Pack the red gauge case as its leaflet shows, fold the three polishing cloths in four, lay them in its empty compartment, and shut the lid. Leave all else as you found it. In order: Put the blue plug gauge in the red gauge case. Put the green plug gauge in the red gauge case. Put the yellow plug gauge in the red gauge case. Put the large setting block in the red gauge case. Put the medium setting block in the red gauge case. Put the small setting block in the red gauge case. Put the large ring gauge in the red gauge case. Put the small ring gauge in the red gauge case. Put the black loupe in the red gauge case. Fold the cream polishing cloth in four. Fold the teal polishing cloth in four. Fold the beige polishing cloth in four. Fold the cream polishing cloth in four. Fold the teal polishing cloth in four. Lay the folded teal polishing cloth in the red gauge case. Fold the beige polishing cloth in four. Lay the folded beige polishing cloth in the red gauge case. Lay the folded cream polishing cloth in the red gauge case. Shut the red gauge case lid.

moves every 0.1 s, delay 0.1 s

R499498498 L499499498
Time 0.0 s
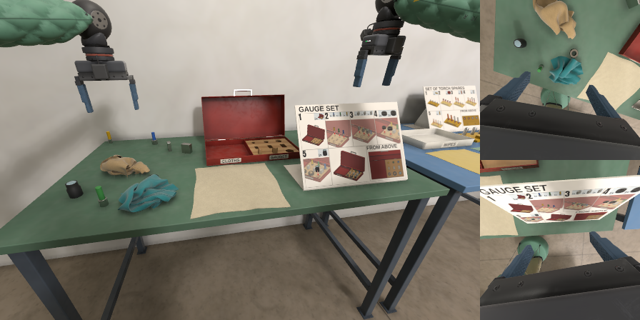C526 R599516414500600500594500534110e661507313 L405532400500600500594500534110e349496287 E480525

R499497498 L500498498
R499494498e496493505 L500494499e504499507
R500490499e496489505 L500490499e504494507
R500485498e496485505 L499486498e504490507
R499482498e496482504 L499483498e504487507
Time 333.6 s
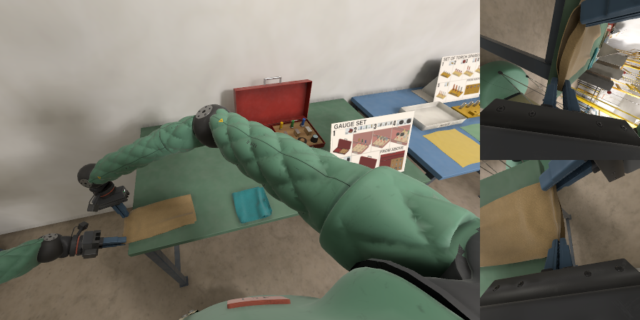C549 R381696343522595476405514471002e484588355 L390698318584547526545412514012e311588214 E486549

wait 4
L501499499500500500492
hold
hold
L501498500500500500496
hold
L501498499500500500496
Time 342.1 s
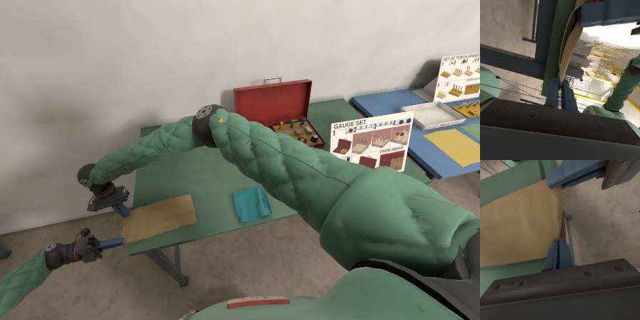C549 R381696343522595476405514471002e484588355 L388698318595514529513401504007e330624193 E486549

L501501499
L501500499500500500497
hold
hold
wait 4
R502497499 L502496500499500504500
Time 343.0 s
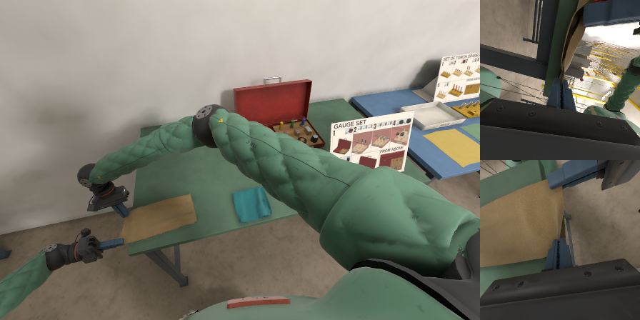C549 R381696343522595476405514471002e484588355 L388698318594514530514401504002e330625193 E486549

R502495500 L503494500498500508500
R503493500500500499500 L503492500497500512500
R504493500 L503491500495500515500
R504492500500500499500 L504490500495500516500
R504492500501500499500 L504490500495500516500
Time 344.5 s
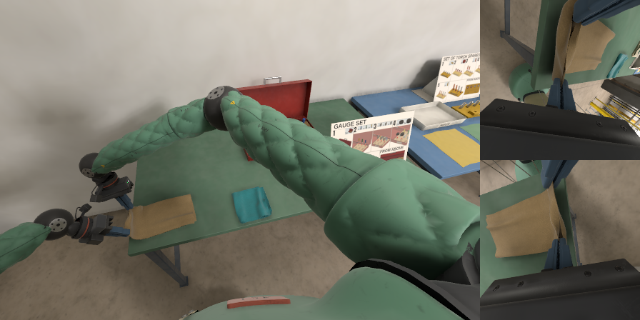C549 R391684346523594477406516470002e495578365 L398684321553583516580445525002e314598207 E486549

R519485505499501503500 L520487506495500517500e506521529
R521487506499500503500 L521486506495500517500
R522488506498500504500 L522487507495500516500
R524489507498500505500 L525489507495500516500
R527491508498500506500 L527491508495500516500
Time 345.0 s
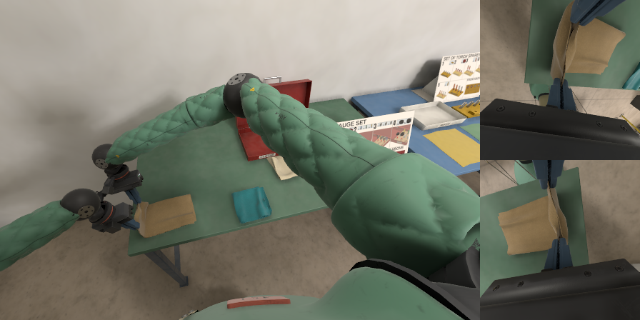C549 R401677350517595474405509470002e510573373 L408677324525596508592473529002e319611224 E486549

R529493508498500506500 L529493509495500516500
R530496508498500507500 L530496509495500515500
R529499508498500507500 L530499509496500514500
R529504508497500507500 L529504508496500512500
R528507508497500507500 L528507508497500510500
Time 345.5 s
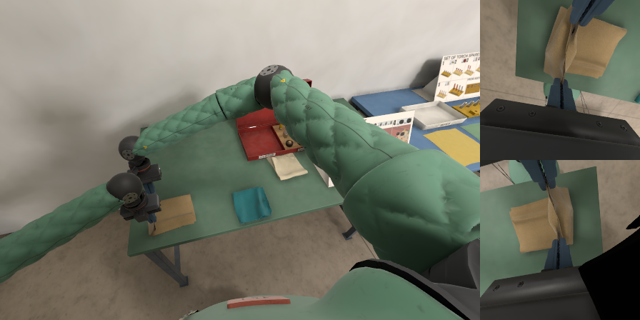C549 R415676354505596471405496470002e531573378 L423676329499600500595501530002e332628247 E486549

R527510508498500507500e533511504 L528510508497500509500
R526511507498500507500 L527511508497500508500
R525514507498500507500 L526514508498500507500e524511534
R523515507498500506500 L524515507499500506500e516498535
R522515506499500504500 L522515506499500505500e516500530
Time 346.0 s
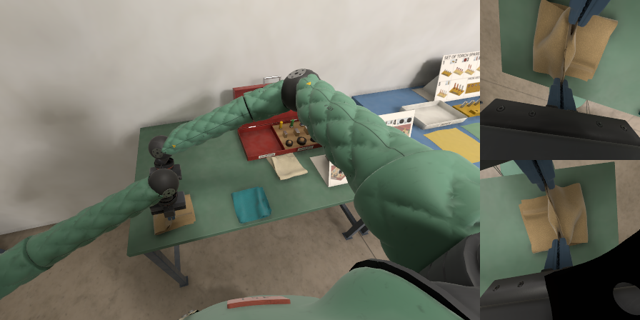C549 R428683359493594467406483471002e549578380 L436682334484599495594517530002e344635265 E486549

R520515505499500503500 L519515506499500504500e517507522
R515513503499500503500 L516514504
R512512503 L513513503500500501500
R510509502 L510511502
R508507501500500501500 L507508501500500501500
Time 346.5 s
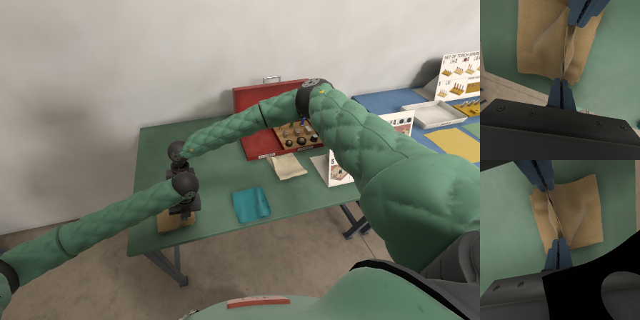C549 R436691361489593465407478471002e556583379 L444691336479598494593522529002e351639272 E486549

hold
R502500500 L503500500
hold
hold
hold
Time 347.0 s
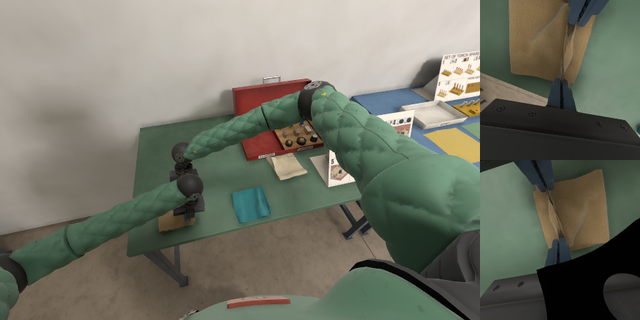C549 R438692362488593465407477471002e557584379 L446693337479597494593522529002e352640272 E486549

hold
L500499499
hold
hold
L501498500
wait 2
R503501500500501501500 L503502499499500501500e503497509
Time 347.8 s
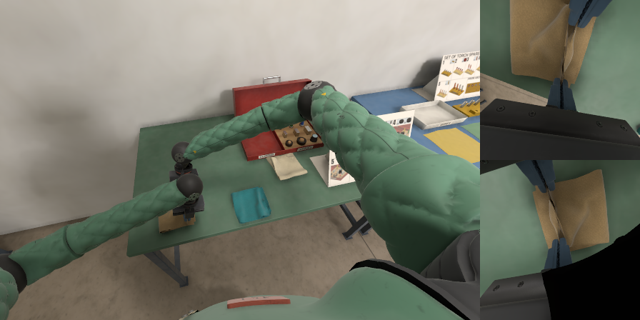C549 R438692362488593465407477471002e557584379 L445692337479597494593522529002e352640272 E486549

R505503500500501502500 L505504499499500502500e504494514
R506503500499500503500 L505504500499500503500e504493516
R505502500 L505504500499500503500e504494515
R504502500500500502500 L504503500499500502500e505497511
R503501500 L503502500
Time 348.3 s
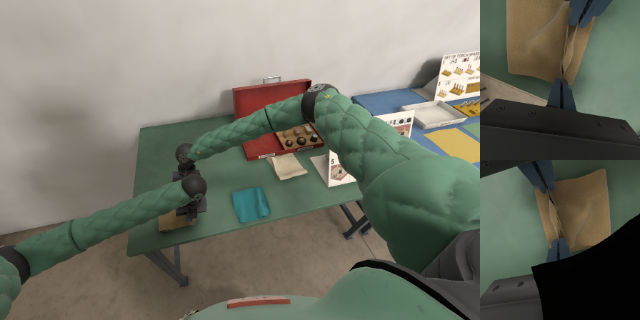C549 R439694362485592465408474471002e561586378 L447695337475596492592527529002e353637278 E486549

R503501500500500501500 L503501499500500501500
L503501499
R502500499
hold
hold
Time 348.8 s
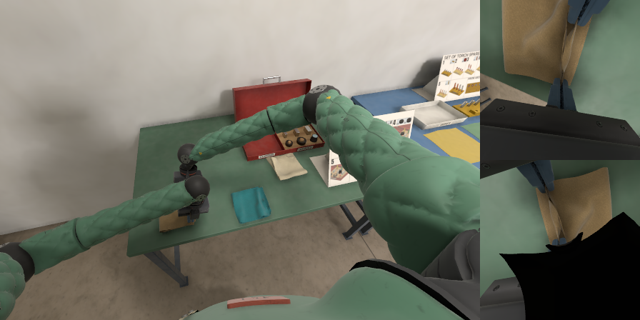C549 R440695362484592465408473471002e562587378 L448696337474596492592527529002e354638279 E486549

hold
R501499499500500500510 L501499499500500500510
R501498499500500500507 L501499499500500500507
hold
R501498499500500500494 L501499499500500499500
R502499500500500499504 L502499500500500498503
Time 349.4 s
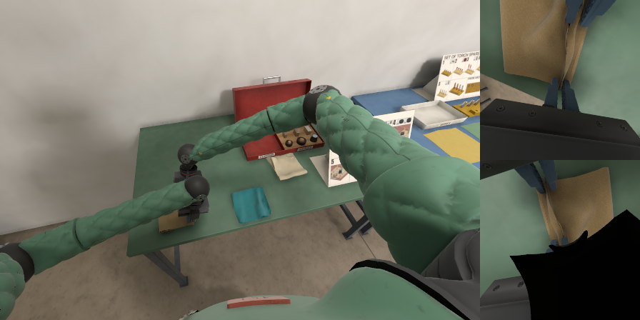C549 R440695362484592464408473471003e562587378 L448696337474596492592527529009e354638278 E486549

R503499500500500497500 L503499500501500498500
R504499500501500496500 L504500500502500497500
R505499501502500495500 L505500500502500495500
R506498501502500494500 L506500501502500494500
R507498501502500495500 L507499501501500495500
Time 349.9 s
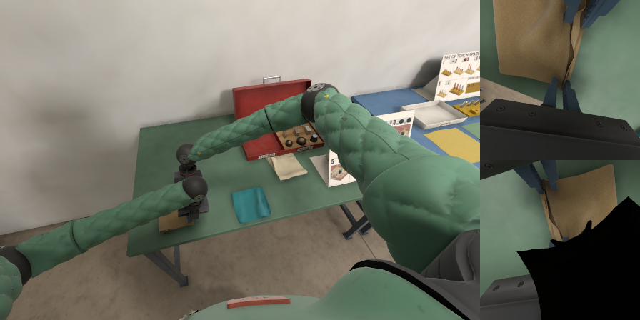C549 R442695363490594466406480471012e559584379 L449697338481598494593520529012e353638276 E486549

R508499501502500496500 L508499501501500496500
R508499501501500497500 L509499502501500497500
R508499501500500498500 L509499502501500498500
R509499502500500498500 L509499502501500498500
R509498502501500498500 L509498501501500498500
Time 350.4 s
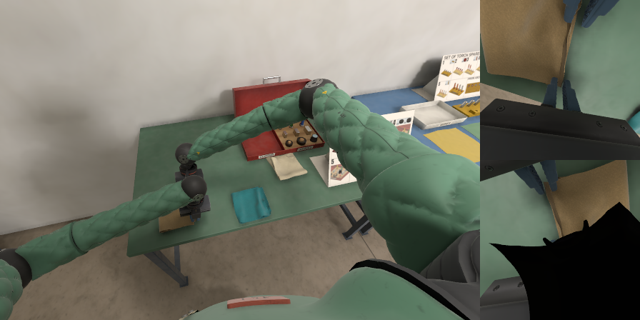C549 R446696364496594467405486471012e559582379 L453697339487599496595513530012e354640275 E486549

R509495501501500498503 L508496501501500498503
R508490501501500497500 L508491502501500498500
R508485502501499497507 L508485502501500497507
R508481502501499497500 L508479501501500497500
R508477502501500497500 L507476500501500497500e498493507
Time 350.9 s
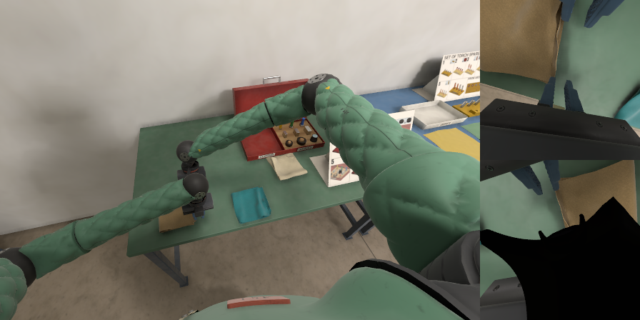C549 R450691365501595469405491470019e560577380 L457693340492600497595508530019e355640276 E486549

R506471506501500496500 L505471498501500496500
R504467509501500496500 L502466495501500496500
R501469509501500496500 L501470493501500497500
R501476507501500497500 L501476494501500497500
R501486504 L501487496
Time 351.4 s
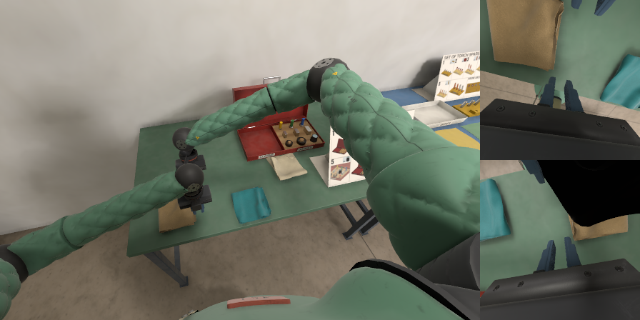C549 R451677369508595471405499470019e560567382 L459678339499600499595501530019e351636277 E486549

R501495501 L501496498
hold
hold
R504498501500501501500
R507497503500502503500
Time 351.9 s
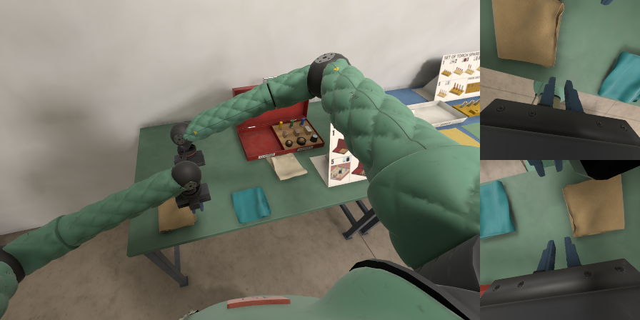C549 R451675370508595471405499470019e561566381 L459676338500600500595500530019e351636276 E486549

R511495507500504507500 L501498499
R515493510499506510500e532505497
R520492513499507512500 L502497500
R521491515499508514503 L502497500501500500504
R521490515499509515500 L501497500
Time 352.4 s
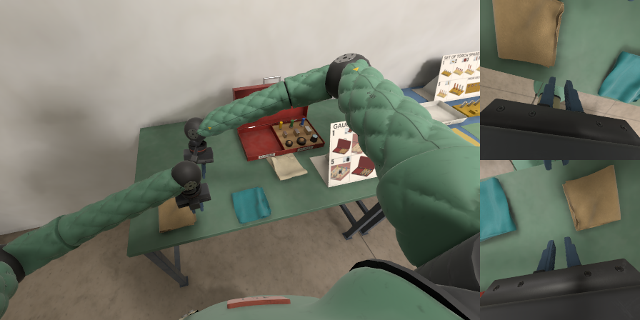C549 R459672376490595470404483480019e582567379 L459675338500600500595500530019e351636277 E486549

R520489514499509514504 L500496499500501500507
R520488514500509515500 L500496499
R519488513501509515500 L501496500500500500504
R519487511501509514500 L501495500
R519486511501509514503 L501495501500500500503
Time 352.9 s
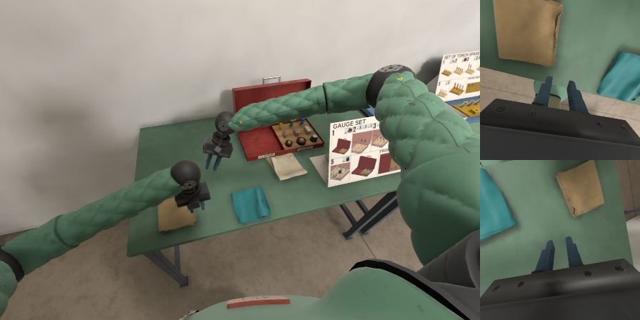C549 R469666384460588475410457496023e608572370 L459674339500600500596500530030e350635277 E486549

R519486510502509514500 L501495501
R519487509502510514500 L501495501500500500504
R520487508502510514500 L501494502
R520488507503510513504e532507479 L501494503500500500504
R520489506503511513500 L502494505
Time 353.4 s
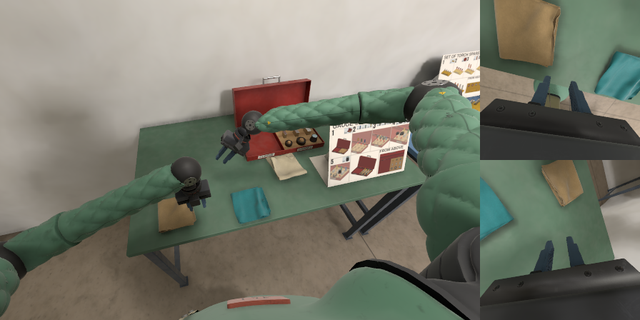C549 R479659390435575487424436509030e630575358 L459672340500600500596500530041e351635279 E486549

R520489505503512513500 L503494506500500500504
R522490503503512512500 L504494508
R523492502503512511504 L505494509500500500504
R524494501503512511500 L507494511
R524496499503512510500 L509494513501500500504
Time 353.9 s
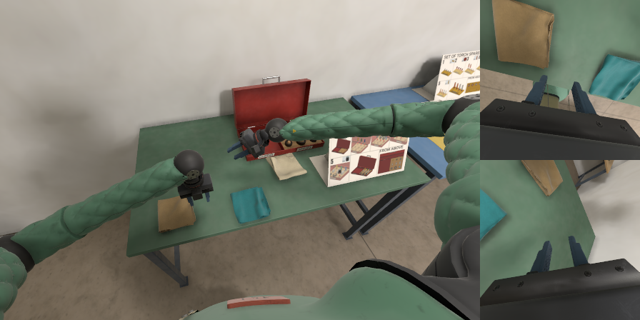C549 R491655393419558507444420519034e647577344 L461669345500600499596500530049e354635284 E486549

R522498497503511508500 L509495513e511497517
R517499495502509506500 L508496512
R515499495502509505505 L509497512500500500504
R512500494502508504500 L509497511
R511501492501507504500 L508498510
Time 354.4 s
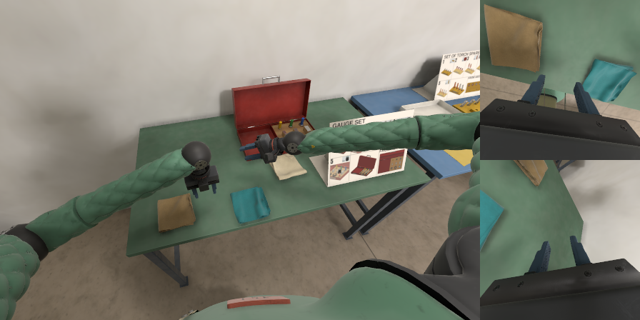C549 R503654392415547525459412525039e657580332 L466667353500600500596500530057e359634291 E486549

R511502493501506503500 L509498509
R510501494501506503500e507520482 L509498509
R509501495501506503500 L508499508
R510501494501506502500 L508499509500500500503
R510502493501505502500 L509499510
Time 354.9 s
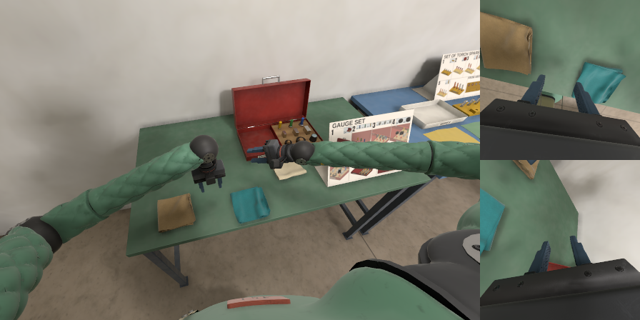C549 R509656390416542535467410528039e663594318 L471667358500600500596501530057e364634297 E486549

R511503493501505502500e505517481 L510499510
R511503493501506502500e504518480 L511499510
R511503493501506502500e504519478 L511499511
R511503493501506502503 L512499511
R512504492500506501500 L514500512
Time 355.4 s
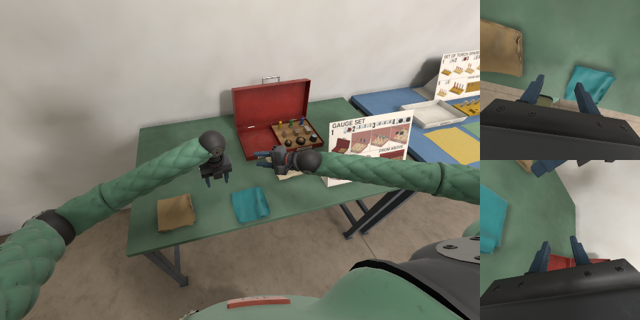C549 R516658388419539544472408529039e667604304 L477667365499600500596501530060e371634302 E486549

R513505490500507501500e504518475 L516501513
R514504490501507501500 L517501514
R515506490501507501500 L517501514
R515506489500507501500 L519501514
R514506487500507501500 L520502515
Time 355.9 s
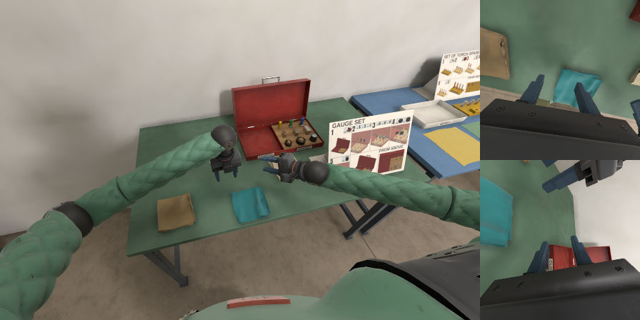C549 R523661383424537553478408532042e669613287 L486668373499600500595501530060e381635309 E486549

R515506488500507500500 L521502515e524497516
R515507487500507500500 L523503515e525496516
R516508485500508500500 L526504516e529498516
R518510482500509500500e489533447 L530505517e534499517
R521511480500509499500e486533441 L534505519e538498518
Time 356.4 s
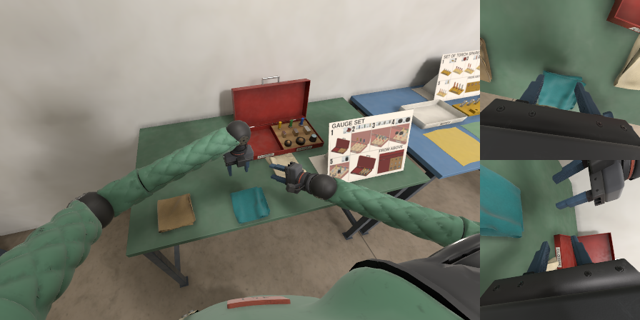C549 R532666377432537563483408536042e668626263 L499671382499600500595501530060e395634317 E486549

R523512477499510498500e482531437 L538506520e542497518
R524514474498511498500e478530432 L542508521e547496518
R524514472498511497500e473528430 L543509521e549495517
R523512471498511496500e470524432 L542510519e549495514
R523513469498511496500e466520432 L543511517e550495512
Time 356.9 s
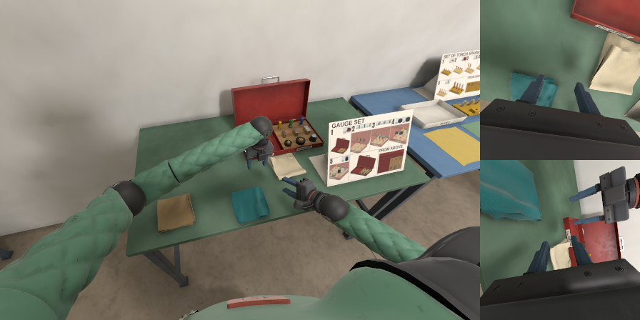C549 R545674364446542573486410541042e655640225 L521676394499600499595501530060e418632326 E486549

R524513467498510495500e461517430 L542511516e550494510
R525514464497510495500e455514429 L542512515e551493509
R523512462496510494500e450511431 L539512513e548492507
R523512460496511493500e442508430 L538513512501500499500
R522510462496510494500e442504438 L534513511
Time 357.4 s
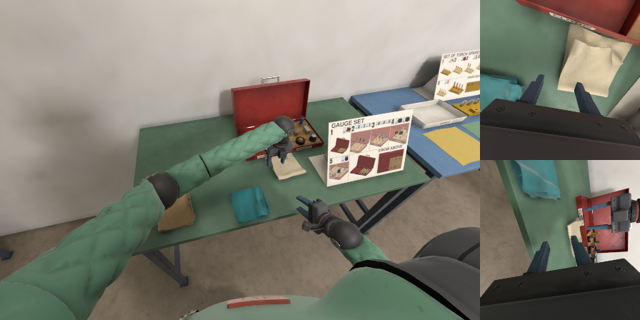C549 R559681346465551579486414549042e629646185 L543683403499600499596501530060e442628330 E486549

R519509465496508494500e445501448 L531514509
R514506474497506495500e457501464 L525515507
R509504483499504497500e471500478 L518514505
R505502490499503498500e485501490 L511512503
Re495502498 L507508501
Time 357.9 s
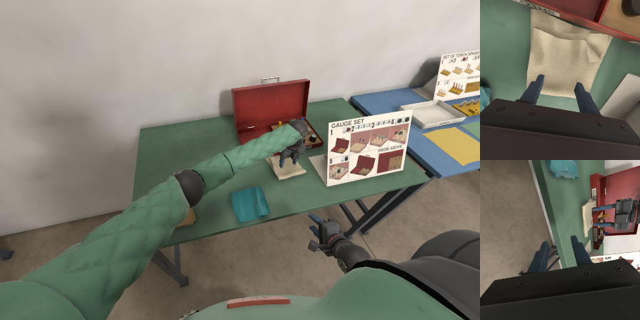C549 R567686332479557580486418555042e609645166 L557692408500600500595500530060e458626330 E486549

R499499499500500500500 L502505499
L500502499
hold
hold
L499498498
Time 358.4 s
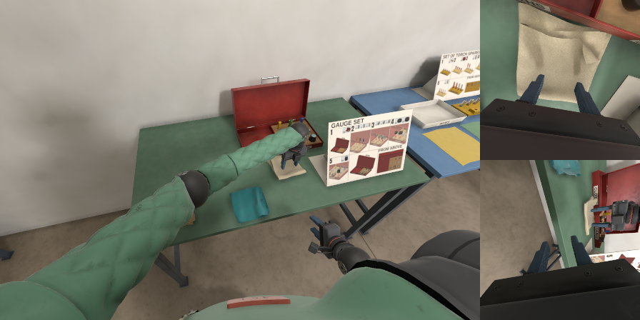C549 R567686332480557579486418556042e609645166 L558694408500600500595500530060e459627330 E486549

hold
R499498499
R498498499 L498498498
R497499499
L498498498
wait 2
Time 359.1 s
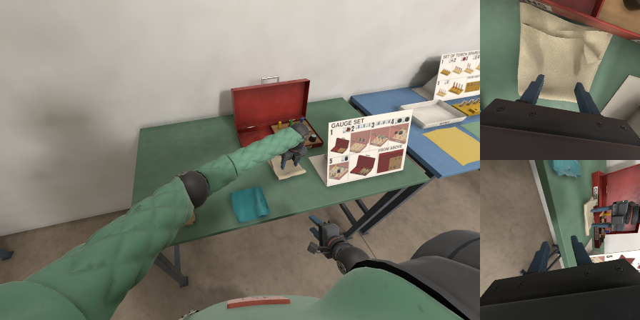C549 R567686332480557579486418556042e608645166 L558694407500600500595500530060e459627330 E486549

L499504499
L499509499
L499508499
L499503499
L499501499
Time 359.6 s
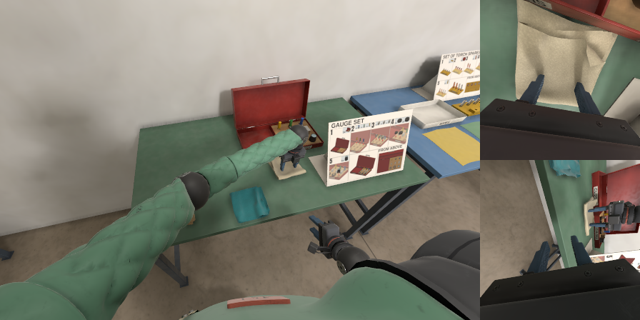C549 R567686332480557579486418556042e608645166 L558698408500600500596500530060e460628329 E486549

L499501499
L500500499
hold
hold
L499499498
Re497503502
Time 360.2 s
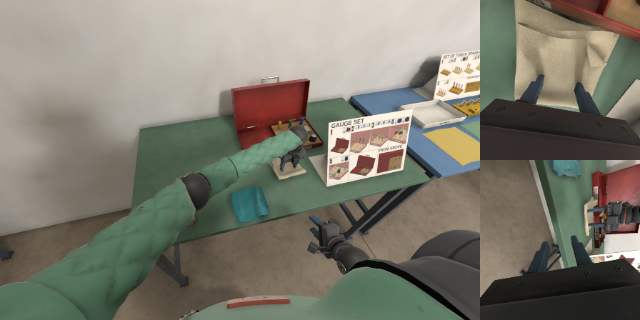C549 R567686332480557579486418556042e608645166 L558699408500600500596500530060e460628329 E486549

L499499496
R499499498e492505500 L500499493
R499500498e489506500 L500499489
R499501498e489506500 L500499485
R500502498e490505500 L499499481
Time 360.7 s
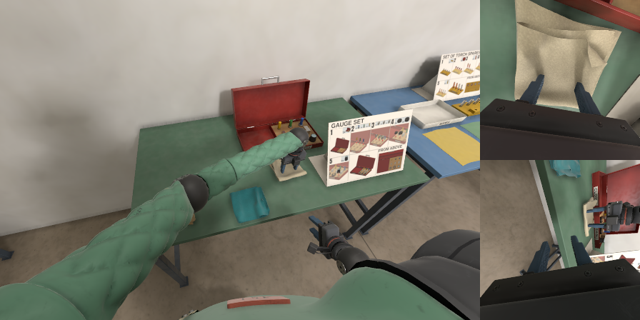C549 R567687332480557579486418555042e602647164 L558699404500600500595500530060e458630328 E486549

R500503497e490505500 L500499477500501500500
R500503497e490505500 L500499474500501500497
R499503497e490505500 L500499473500501500490
R499503497e490505500 L500499473500501501490
R499503497e490505500 L501499472499501501509
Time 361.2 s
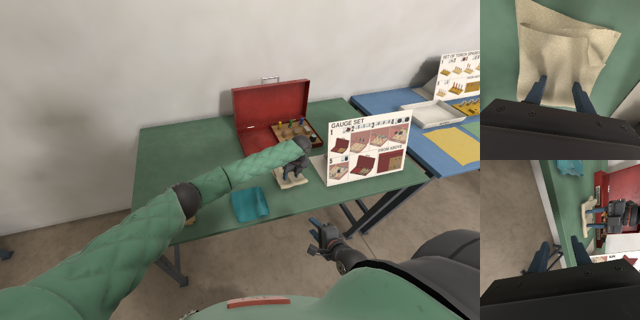C549 R567689331480557579485418556042e596648162 L559699391500600501596500528050e451636324 E486549

R500503498e490504500 L501499473
R500503498e490504501 L501500473
R500503497e489504500 L500499473500501500500
R500503497e489505500 L500499473
R499503498e489505500 L500500472
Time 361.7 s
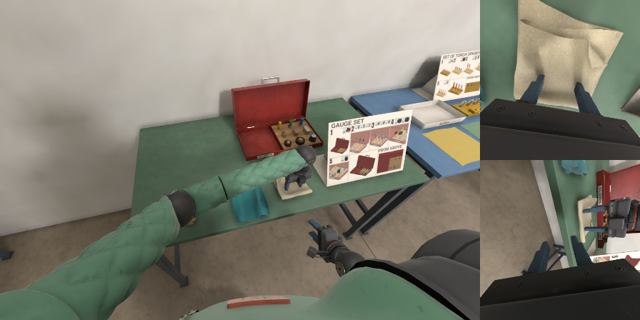C549 R567691330480557579486418556042e589649161 L559699377500600500596500527059e447641321 E486549

R499503498e489505501 L501499472
R499503497e489504500 L501499473500501500500
R500503497e489504500 L500500473
R500503498e488504501 L500500473
R499503498e488504501 L500500476499501500500
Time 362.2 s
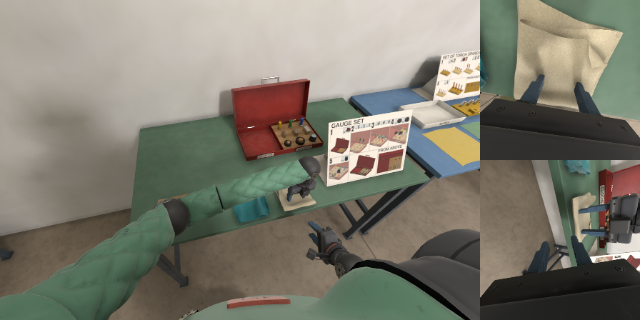C549 R567694329480557579486418556042e583651160 L560699363500600501596500526059e443646316 E486549

R499502498e488505501 L501500479
R500502498e489505501 L500500484
Re488504501 L500500488
Re489504501 L499500492
hold
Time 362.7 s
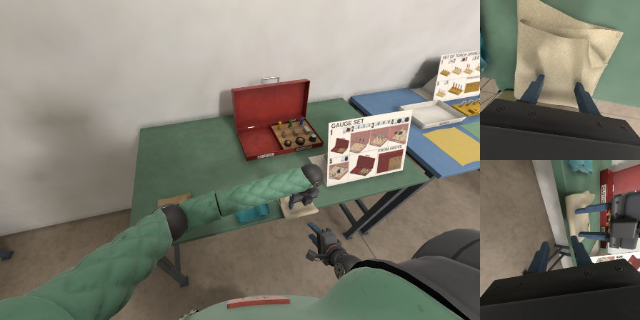C549 R567695329480557579486418556042e576652160 L561699356500600500597500526059e442649314 E486549

L499500498
hold
hold
R499499498 L499496500
L498492500
R499500499 L497486501
